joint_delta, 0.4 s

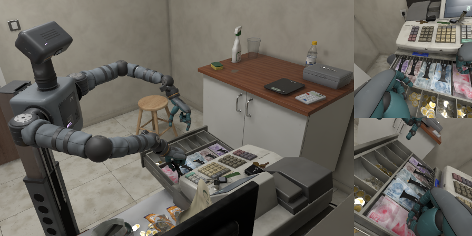R joints 87 14 -113 81 -117 35 -137, 507 57 116, 0 0 -100, 74 67 0, 0, tips 15 39 122, 17 52 124, 7 45 63, -10 43 56, -22 42 51. L joints 86 68 -95 86 107 -48 9, 496 264 202, -17 -37 -91, -98 18 11, 47, tips 15 -4 124, 15 -89 125, 6 -43 74, -10 -40 66, -22 -39 59. Torso joints 760. Camera 696 -899 922, -15 85 -50, 99 15 -4

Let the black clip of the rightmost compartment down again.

R488492498496479499517500t500502500i500498499m500500501r500499500l501500501 L500500500500500500500499t500500500i500500500m500500500r500500500l500500500
